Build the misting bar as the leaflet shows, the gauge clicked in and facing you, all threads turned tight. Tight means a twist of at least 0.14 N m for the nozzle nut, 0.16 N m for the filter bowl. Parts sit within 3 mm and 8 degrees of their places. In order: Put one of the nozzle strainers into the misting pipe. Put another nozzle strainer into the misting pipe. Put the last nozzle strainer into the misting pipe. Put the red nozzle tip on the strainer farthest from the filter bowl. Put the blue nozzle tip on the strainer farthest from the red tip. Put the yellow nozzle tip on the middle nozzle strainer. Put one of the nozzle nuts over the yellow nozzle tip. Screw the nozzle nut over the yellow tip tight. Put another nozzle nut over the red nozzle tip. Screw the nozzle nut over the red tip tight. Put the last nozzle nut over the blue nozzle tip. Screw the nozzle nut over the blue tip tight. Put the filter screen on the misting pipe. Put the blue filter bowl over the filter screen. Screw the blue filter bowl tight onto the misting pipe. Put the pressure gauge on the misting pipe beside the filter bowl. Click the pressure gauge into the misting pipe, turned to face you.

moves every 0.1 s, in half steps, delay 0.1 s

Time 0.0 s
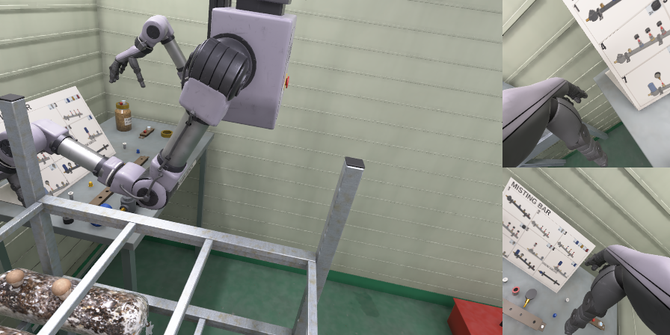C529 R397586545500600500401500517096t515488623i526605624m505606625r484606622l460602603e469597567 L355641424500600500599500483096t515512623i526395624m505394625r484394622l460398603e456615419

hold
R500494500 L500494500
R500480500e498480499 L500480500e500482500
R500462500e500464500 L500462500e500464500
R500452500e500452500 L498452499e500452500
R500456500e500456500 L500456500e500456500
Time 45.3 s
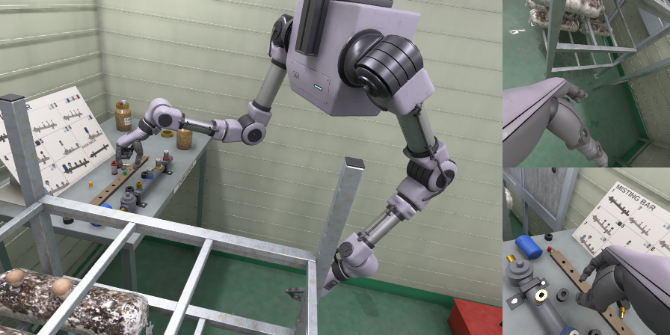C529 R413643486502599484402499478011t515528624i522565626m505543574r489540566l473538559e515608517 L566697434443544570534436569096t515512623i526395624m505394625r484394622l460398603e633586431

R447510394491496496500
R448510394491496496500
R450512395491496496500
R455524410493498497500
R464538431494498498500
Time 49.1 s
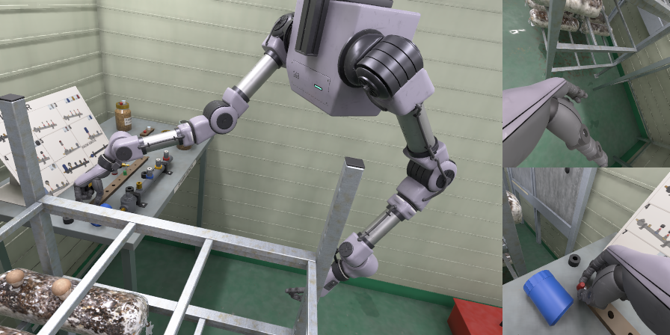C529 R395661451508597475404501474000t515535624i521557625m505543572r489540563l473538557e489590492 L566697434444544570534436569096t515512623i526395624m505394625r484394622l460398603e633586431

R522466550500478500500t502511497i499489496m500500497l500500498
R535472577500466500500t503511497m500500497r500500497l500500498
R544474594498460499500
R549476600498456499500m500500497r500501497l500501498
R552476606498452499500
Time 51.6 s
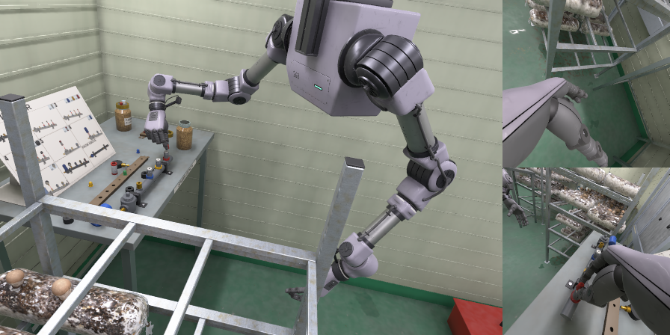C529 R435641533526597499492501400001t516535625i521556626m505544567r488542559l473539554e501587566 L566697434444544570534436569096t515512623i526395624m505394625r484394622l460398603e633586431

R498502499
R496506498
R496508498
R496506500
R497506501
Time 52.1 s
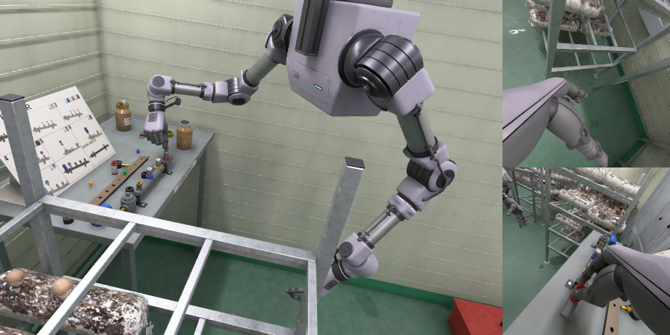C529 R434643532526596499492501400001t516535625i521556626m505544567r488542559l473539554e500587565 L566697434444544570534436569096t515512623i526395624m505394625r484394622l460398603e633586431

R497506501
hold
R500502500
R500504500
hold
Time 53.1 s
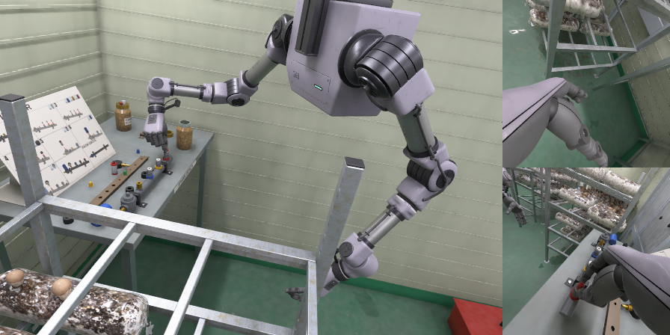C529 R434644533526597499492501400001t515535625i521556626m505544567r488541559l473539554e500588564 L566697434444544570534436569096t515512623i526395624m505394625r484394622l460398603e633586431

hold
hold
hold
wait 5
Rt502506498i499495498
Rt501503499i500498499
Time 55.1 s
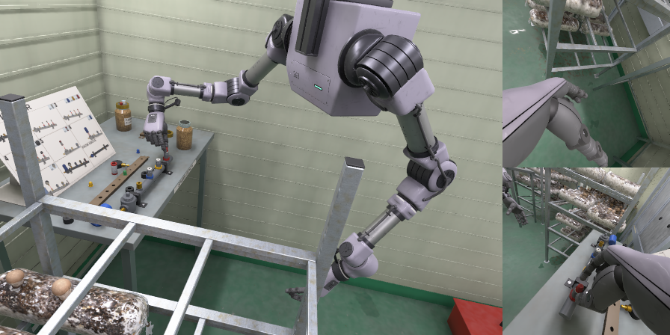C529 R434642533526597499492501400015t515525625i522566626m505543571r489540563l473538557e500588564 L566697434444544570534436569096t515512623i526395624m505394625r484394622l460398603e633586431

R446498541504544512500m500500502l500500502
R428516555504560517500l500500501
R421528560506566518500m500500501r500500501
R418532563507570520500
R417532561507570520500
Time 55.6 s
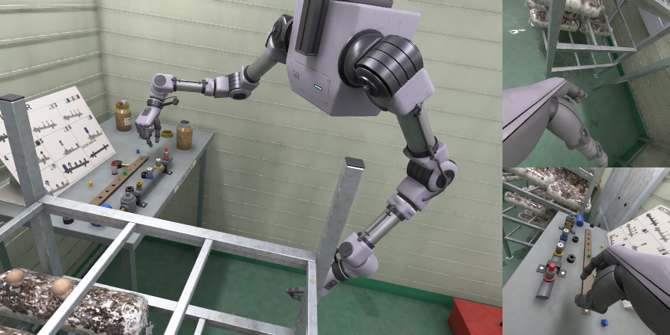C529 R418644544514599494449502414016t515525625i522568626m505543574r489540566l473538559e501583570 L566697434444544570534436569096t515512623i526395624m505394625r484394622l460398603e633586431

R419532560507566520500
R424532553505562519500
R450536538505542513500
R475538518503522508500
R491524505503508503500
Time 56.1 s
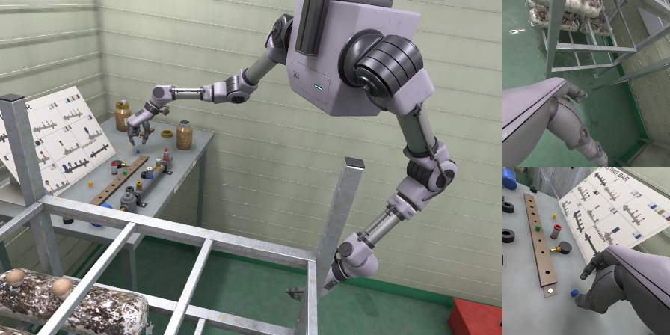C529 R400653557498600495415496448016t515525625i522568626m505543574r489540566l473538559e499586566 L566697434444544570534436569096t515512623i526395624m505394625r484394622l460398603e633586431

hold
hold
hold
R501502498
hold
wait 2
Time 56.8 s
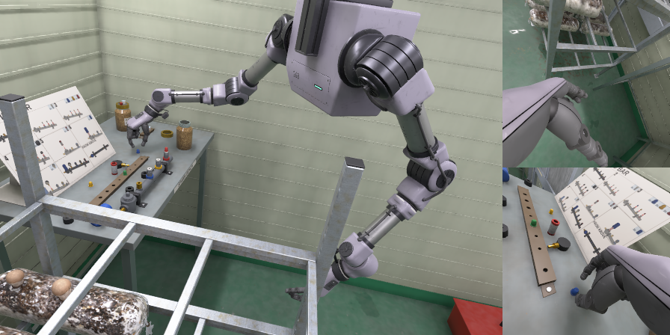C529 R400655557496600496414495449016t515525625i522568626m505543574r489540566l473538559e499587564 L566697434444544570534436569096t515512623i526395624m505394625r484394622l460398603e633586431

R500514500
R501528498499500502500
R500534496
R500530500
R499518502
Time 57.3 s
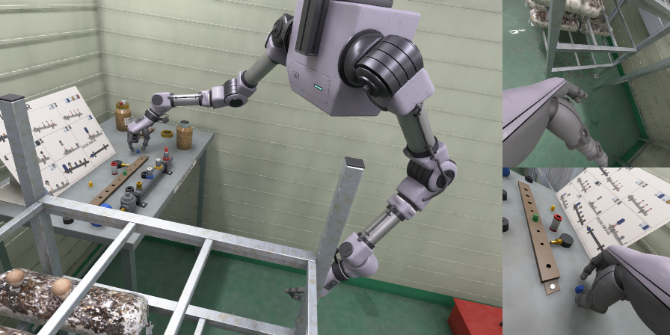C529 R400660557496600496414494449016t515525625i522568626m505543574r489540566l473538559e498588561 L566697434444544570534436569096t515512623i526395624m505394625r484394622l460398603e633586431

R500506500
hold
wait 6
R502500501
hold
hold
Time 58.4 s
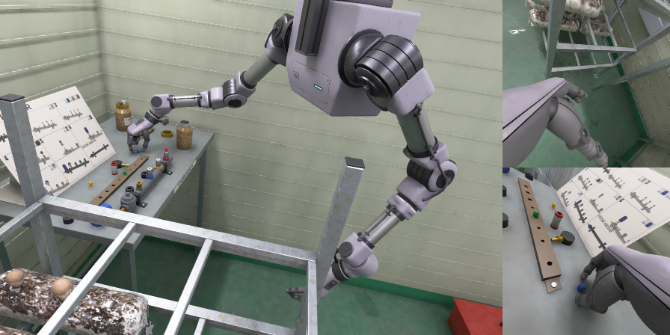C529 R400662557496600496414494449016t515525625i522568626m505543574r489540566l473538559e497589560 L566697434444544570534436569096t515512623i526395624m505394625r484394622l460398603e633586431

hold
Rt500504500i500495500
Rt500506500i499494500
Ri499493500
Rt500505500i499493500
Rt500505500i499493500
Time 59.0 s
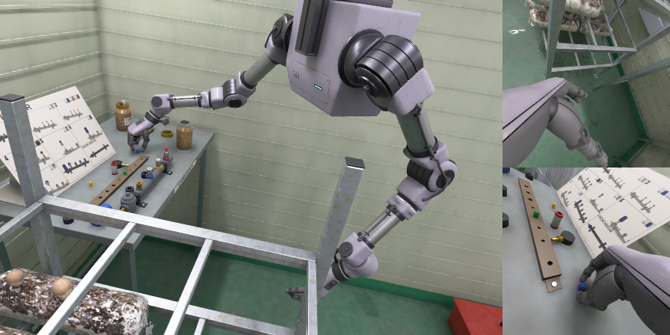C529 R400662557496600496414494449007t515530625i522561626m505543574r489540566l473538559e497589560 L566697434444544570534436569096t515512623i526395624m505394625r484394622l460398603e633586431

Rt500505500i499493500
Rt500505500i499493500
Rt500503499i499495498
Rt501507497i499491496m500500498r500500498l500500499
Rt502511496i499489495m500500497r500500497l500500497
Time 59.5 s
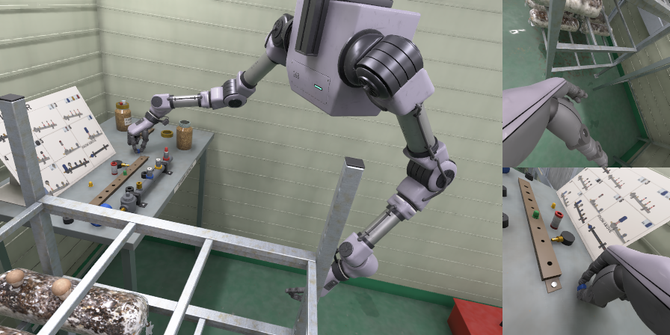C529 R400662557496600496414494449001t514533625i521555626m505543574r489540566l473538559e497589560 L566697434444544570534436569096t515512623i526395624m505394625r484394622l460398603e633586431

R500492500m500500497
R500476500t502512497m500500497r500500497
R507464488500496500500m500500497r500500497l500500498
R520460463500488500500t503511497m500500497l500500498
R532462433500478500500i499489496m500500497r500500497l500500498
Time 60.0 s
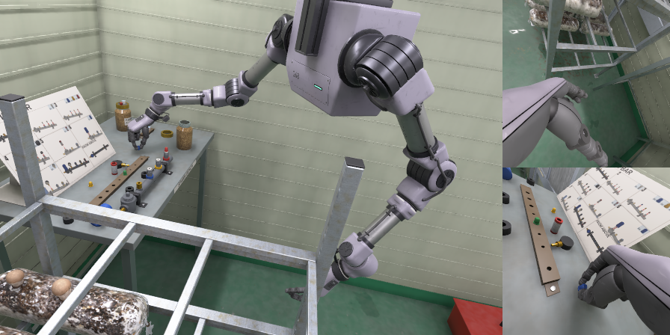C529 R401657555496600496415494448000t513535624i521555626m505544569r489540561l473538556e499588563 L566697435444544570534436569096t515512623i526395624m505394625r484394622l460398603e633586431

R544466410500470500500m500500497l500501498
R548468399498466499500m500500497r500501497l500501498
R551468393498464499500
R551468393498464499500m500500497r500501498l500501498
R551468393499466497500
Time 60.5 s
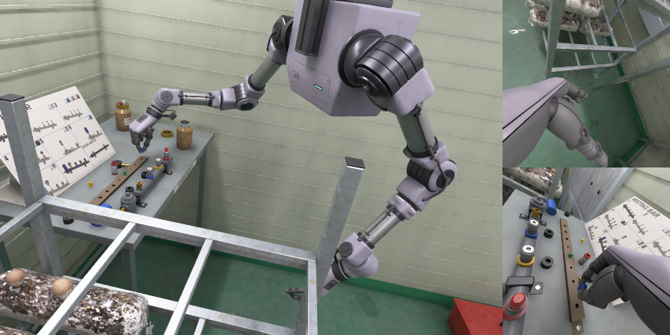C529 R412648531496600495433494426000t514535624i521555626m505544565r488541558l473539553e508592564 L566697435444544570534436569096t515512623i526395624m505394625r484394622l460398603e633586431

R550468395499466497500
R548468394500464500500m500501499r500501499l500501499
R547468396500466500500
R544470404498468499500
R535486426499474497500
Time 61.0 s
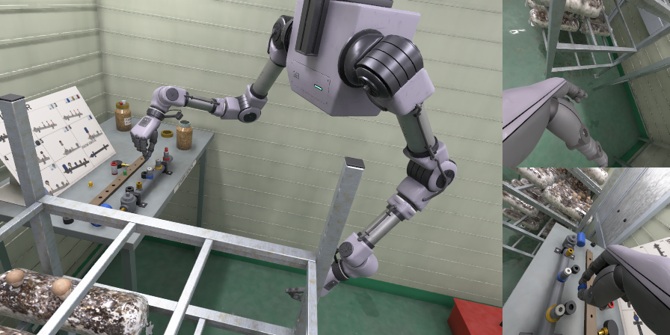C529 R425639504498600495457495410000t514535624i521555626m505544563r488542556l472540551e511600552 L566697434444544570534436569096t515512623i526395624m505394625r484394622l460398603e633586431

R520510456
R507520483500494500500
hold
hold
hold
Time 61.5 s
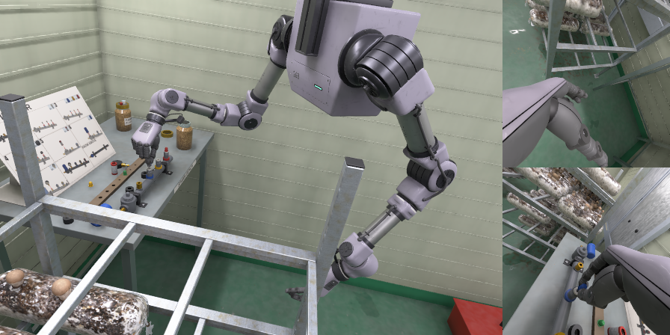C529 R429641496499600495467495406000t514535624i521555626m505545563r488542556l472540551e512603542 L566697434444544570534436569096t515512623i526395624m505394625r484394622l460398603e633586431

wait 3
Rt504511497r500501500
hold
hold
R500502500
R501504498
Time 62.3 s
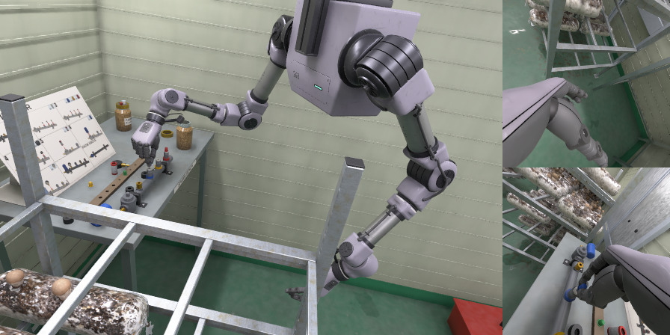C529 R429641496499600494467494406000t515535624i521555626m505545563r488543556l472540551e512603543 L566697434444544570534436569096t515512623i526395624m505394625r484394622l460398603e633586431

R503506499
R503506499
R503506499
R501506498
R500506500
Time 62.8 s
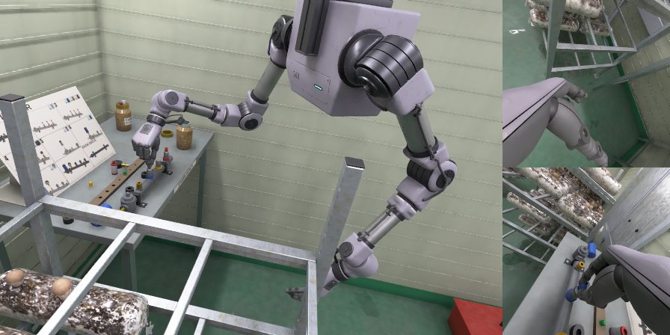C529 R429642496499600494467494406000t515535624i521555626m505545563r488543556l472540551e513604542 L566697434444544570534436569096t515512623i526395624m505394625r484394622l460398603e633586431

R500504500
R500504500
hold
R500502500
R500500500
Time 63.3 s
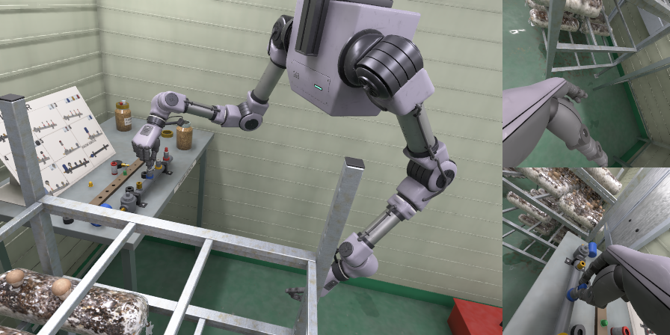C529 R429643496499600494467494406000t515535624i521555626m505545563r488543556l472540551e513604542 L566697434444544570534436569096t515512623i526395624m505394625r484394622l460398603e633586431

hold
hold
hold
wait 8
R500498500
R500496500
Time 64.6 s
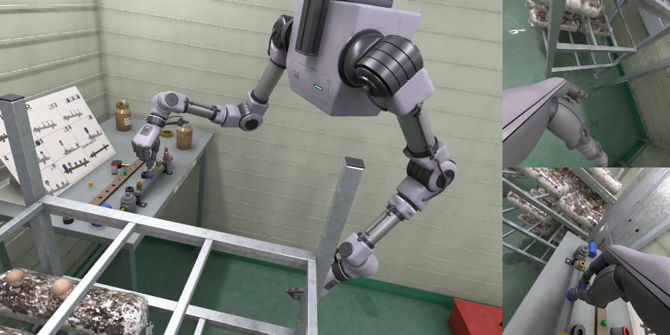C529 R429643496499600494467494406000t515535624i521555626m505545563r488543556l472540551e513604542 L566697434444544570534436569096t515512623i526395624m505394625r484394622l460398603e633586431

R498494499501500498500
R496496500502500494500
R496500500
R498504499
R500506500
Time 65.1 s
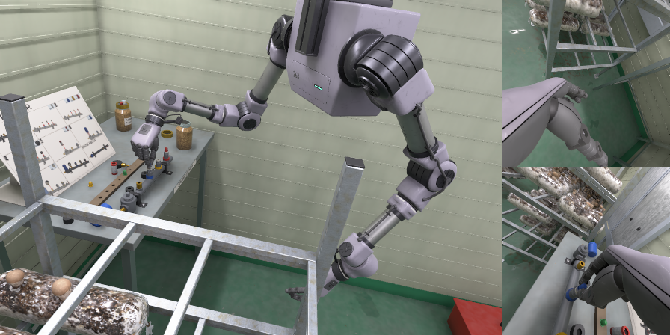C529 R429642496502600495467496406000t515535624i521555626m505545563r488543556l472540551e511604541 L566697434444544570534436569096t515512623i526395624m505394625r484394622l460398603e633586431

R500504500
R500502500
hold
R500502500
R500502500
hold
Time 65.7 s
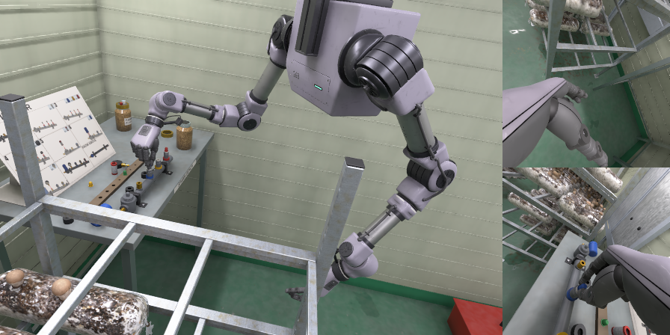C529 R429643496502600495467496406000t515535624i521555626m505545563r488543556l472540551e512604541 L566697434444544570534436569096t515512623i526395624m505394625r484394622l460398603e633586431

R500502500
R500502500
R500502500
R500502500
R500502500
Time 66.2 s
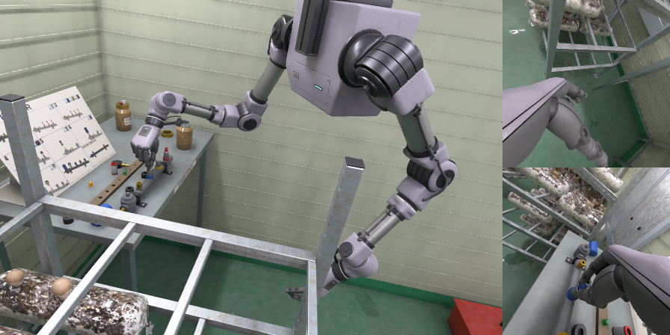C529 R429644496502600495467496406000t515535624i521555626m505545563r488543556l472540551e512604541 L566697434444544570534436569096t515512623i526395624m505394625r484394622l460398603e633586431

R500502500
R500500500
hold
hold
hold
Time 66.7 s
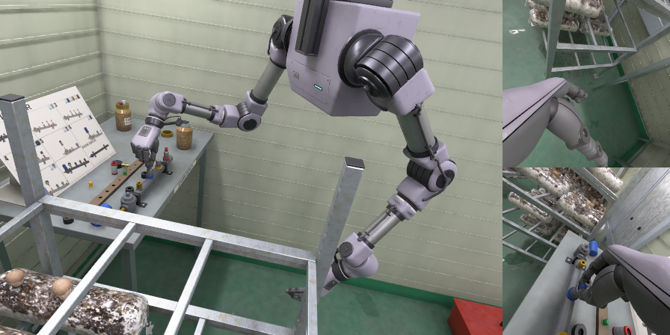C529 R429644496502600495467496406000t515535624i521555626m505545563r488543556l472540551e512604541 L566697434444544570534436569096t515512623i526395624m505394625r484394622l460398603e633586431

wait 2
Rt503509497i499490496
Rt501504499i499496499
Rt500499500i500501500
hold
Rt500499500i500501500
Rt500499500
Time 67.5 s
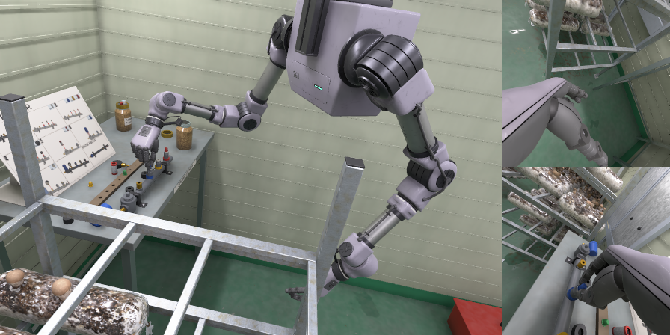C529 R429644496502600495467496406003t515533625i521556626m505545563r488543556l472540551e512604541 L566697434444544570534436569096t515512623i526395624m505394625r484394622l460398603e633586431

Rt500498500i500502500
R500498500t501495500i501507499m500499502r500499502l500499502
R500486500t501492500i501510499m500499506r500499505l500499504
R496474498500502500500t500493500i501509500m500498507r500499505l501498505
R476476495500512500500t500496500m500499507r500499505l500498505
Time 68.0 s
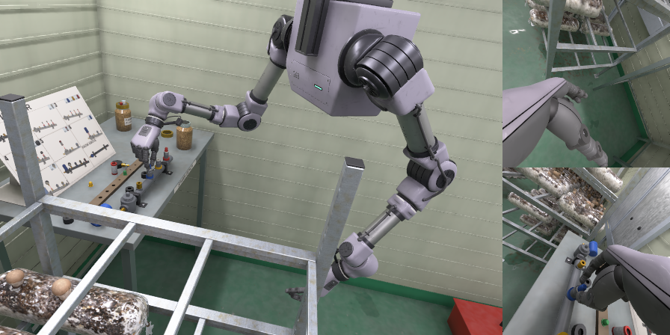C529 R429643496502600495467496406010t515528625i522562626m505544565r488542558l472539553e511604541 L566697434444544570534436569096t515512623i526395624m505394625r484394622l460398603e633586431

R453488489500524500500t500499500i500502500m500500506r500499505l500499504
R424506484499536502500t500501500m500501504r500499504l500500503
R404520480501544503500r500499503l500500502
R396528479501548503500
R394528478501550503500m500500501
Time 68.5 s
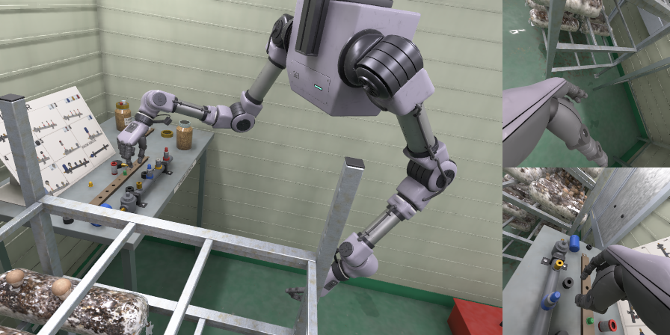C529 R414642493500600495445496416016t515525625i522567626m505543573r489541565l473538559e504603532 L566697435444544570534436569096t515512623i526395624m505394625r484394622l460398603e633586431

R396530479500550504500
R394530478500550504500
R404528480501546503500
R414526482503540503500
R451528488503524503500
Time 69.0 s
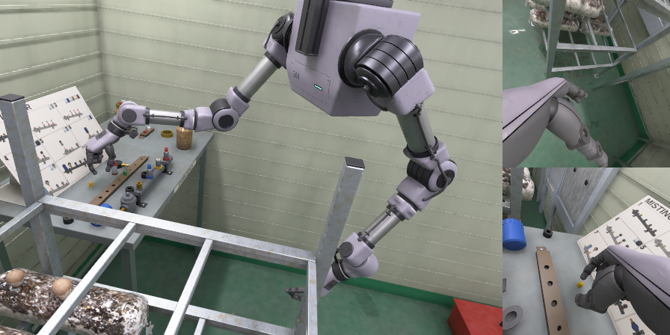C529 R387650487498600495415495447015t515525625i522568626m505543574r489540566l473537559e488595514 L566697434443544570534436569096t515512623i526395624m505394625r484394622l460398603e633586431

R481530494501510503500
R496524500501504503500
hold
hold
hold
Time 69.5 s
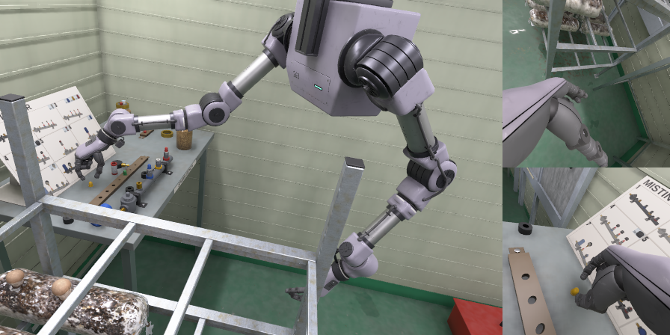C529 R381655486496600497410494457015t515526625i522568626m505543574r489540566l473537559e482590508 L566697434444544570534436569096t515512623i526395624m505394625r484394622l460398603e633586431

hold
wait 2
R500514500
R500528500498500499500
R500534500
R499530502500500500500
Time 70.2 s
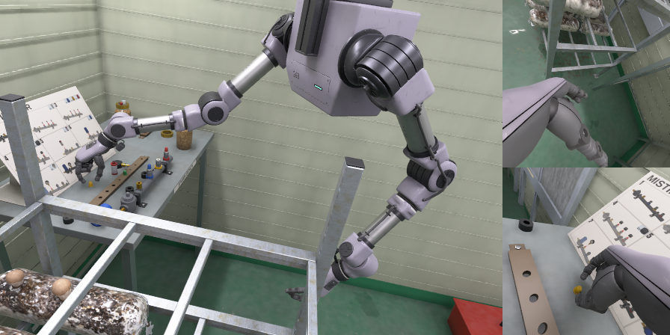C529 R381659486496600496410494457015t515526625i522568626m505543574r489540566l473537559e481589508 L566697434444544570534436569096t515512623i526395624m505394625r484394622l460398603e633586431

R500520500
hold
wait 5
Rt500504500i500497500
Rt500506500i500495500
hold
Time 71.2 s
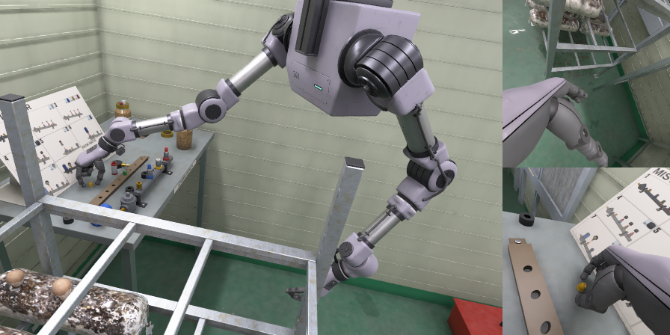C529 R381662486496600496410494457014t515526625i522567626m505543574r489540566l473537559e479587507 L566697434444544570534436569096t515512623i526395624m505394625r484394622l460398603e633586431

Rt500505500i500495500
Rt500505500i500495500
Rt500505500i500495500
Rt500505500i500495500
Rt500505500i500494500
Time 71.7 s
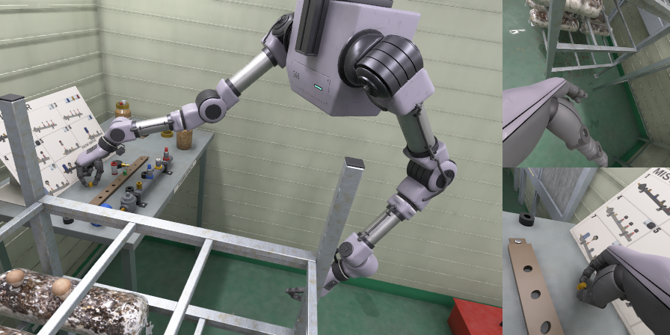C529 R381662486496600496410494457002t515534625i522559626m505543574r489540566l473537559e479587507 L566697434444544570534436569096t515512623i526395624m505394625r484394622l460398603e633586431

Rt501503499i500496499
Rt501508497i499492497m500500497r500500498l500500498
Rt501511496i499490495r500500497
Ri499491496m500500497l500500497
R500490500t502512496i499489496m500500497r500500497
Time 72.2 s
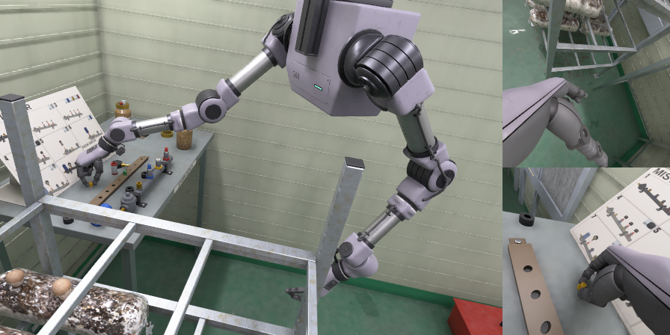C529 R381662486496600496410495457000t514536624i521557626m505543572r489540564l473538558e479587507 L566697434444544570534436569096t515512623i526395624m505394625r484394622l460398603e633586431

R500474500t503511497m500500497r500500497l500500498
R515462511t503508498i499492498m500500497l500500498
R541456526t503505499i499495498m500500497r500500497l500500498
R574460541t503506499i499494498r500501498l500501498
R593462552t503507498i499493497m500501498
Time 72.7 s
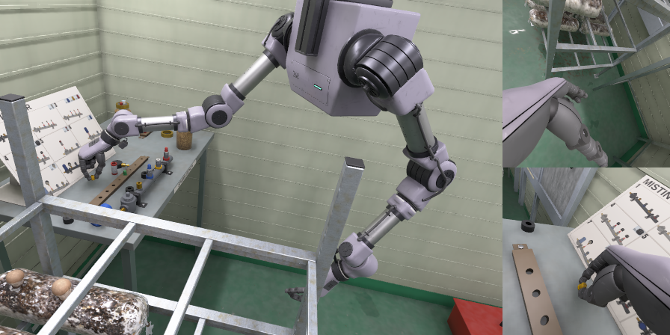C529 R384655488495600496410494457000t514536624i521557626m505543568r489540560l473538555e487594511 L566697434444544570534436569096t515512623i526395624m505394625r484394622l460398603e633586431

R602462557t502509497i499492497r500501499
R607462561t502510497i499491497m500501498r500501499l500501499
R607464561i499490497m500500498r500501498
R607462561t503511497i499489496m500500498l500501498
R602464557m500500498r500501498
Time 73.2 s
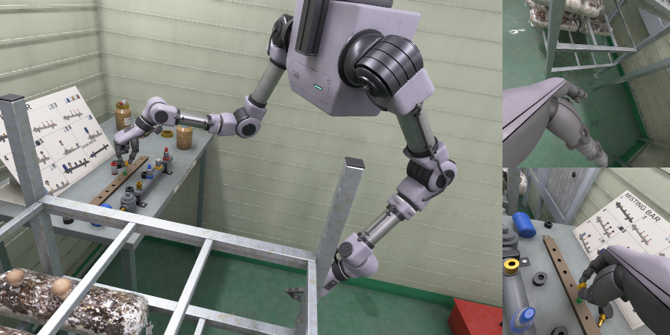C529 R410645503495600497410494458000t514537624i521557626m505545565r488542558l473539553e513606531 L566697434444544570534436569096t515512623i526395624m505394625r484394622l460398603e633586431

R598466556l500501499
R578482543l500501499
R544506525
R518518509
Rt503508497i499492497
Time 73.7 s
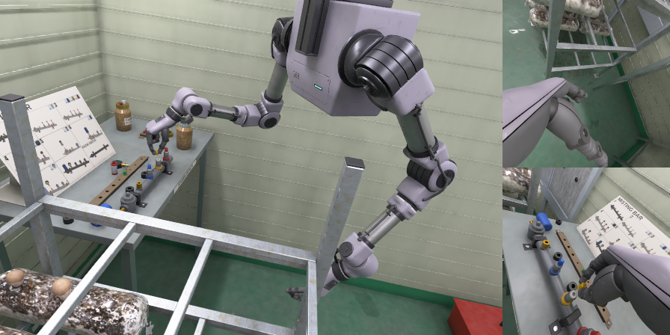C529 R431639515495600497410494457000t514536625i521557626m505545563r488543556l472540551e532603553 L566697435444544570534436569096t515512623i526395624m505394625r484394622l460398603e633586431

R501504503t503506498i499495498m500500501r500500501l500499501
Rm500500503r500499503l500499502
Rl500499503
Rm500499503r500499503
hold
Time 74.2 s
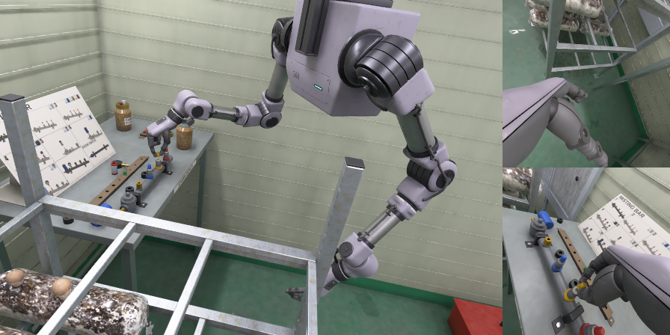C529 R432641515496600496410494457000t515536624i521558626m505544565r488542558l472539553e532603553 L566697434444544570534436569096t515512623i526395624m505394625r484394622l460398603e633586431

hold
R500502500
R503504499
R503506499
R503508499
R500508500
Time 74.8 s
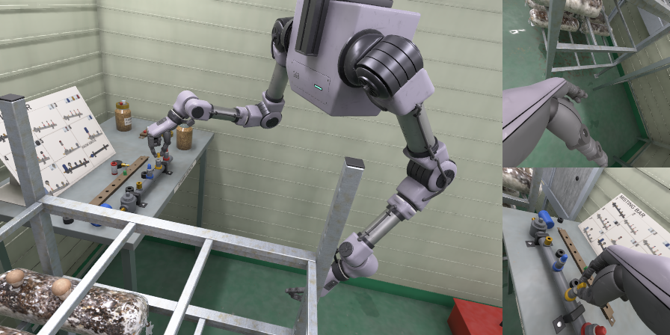C529 R432641515496600496410494457000t515536624i521558626m505543567r488542560l472539554e533603553 L566697434444544570534436569096t515512623i526395624m505394625r484394622l460398603e633586431

R500506500
R500504500
R501504498
R501504498
R500504500
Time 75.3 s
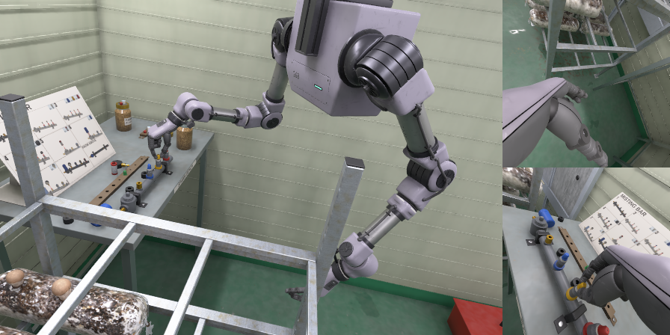C529 R433643515496600496410494457000t515536624i521558626m505543567r488542560l472539554e533604552 L566697434444544570534436569096t515512623i526395624m505394625r484394622l460398603e633586431

hold
hold
R500502500
hold
hold
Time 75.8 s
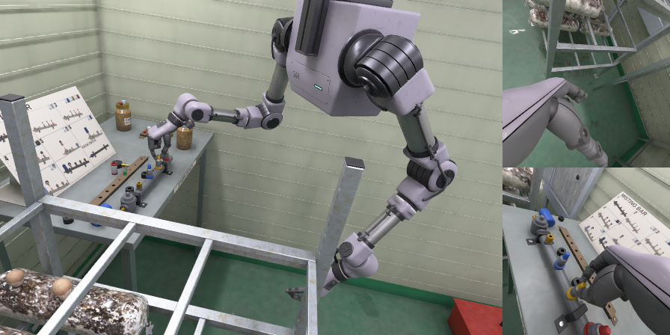C529 R433644515496600496410495457000t515536624i521558626m505543567r488542560l472539554e533604552 L566697434444544570534436569096t515512623i526395624m505394625r484394622l460398603e633586431

R500502500
hold
R500502500
R500502500
R500500500
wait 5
Rt501505499m500500501l500499501
Rt501503499i500497499
Rt500500499i500501500m500500499l500501500
Rt500499500m500500499l500501499
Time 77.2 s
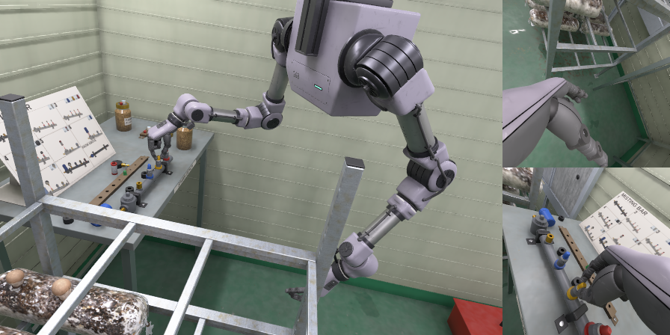C529 R432644515496600496410494457000t515535625i521558626m505543568r488542560l473538555e533604552 L566697434444544570534436569096t515512623i526395624m505394625r484394622l460398603e633586431

Ri500501500
Rt500499500i500501500
Rt500499500i500502500
Rt500495500i500505500m500500501r500500501l500500501
R500498500t500492500i501508500m500500504r500499503l500499503
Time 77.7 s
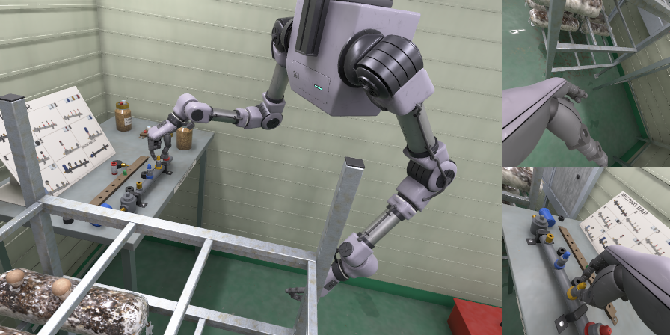C529 R432644515496600496410494457004t515534624i522560626m505543567r488542560l472539554e533604552 L566697434444544570534436569096t515512623i526395624m505394625r484394622l460398603e633586431

R500484500t500489500i501510500m500500506r500499504l500499504
R500468496t500488500i501511500r500499504l500499504
R497460477t500491500m500500504r500499503l500499503
R492460458
R492470451r500500501
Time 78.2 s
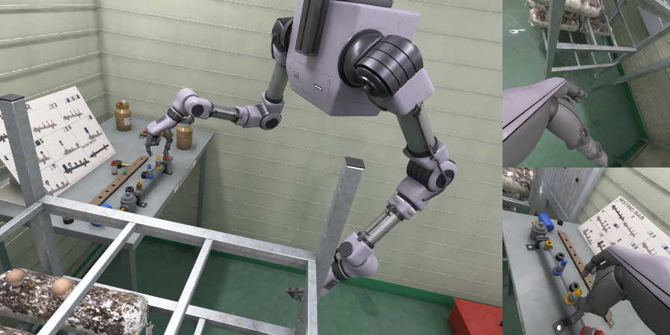C529 R432638512496600496410494457025t515519624i523574626m505543573r489540565l473538559e532604551 L566697435444544570534436569096t515512623i526395624m505394625r484394622l460398603e633586431

R493480460t500499500r500500501
R497490477
hold
hold
hold
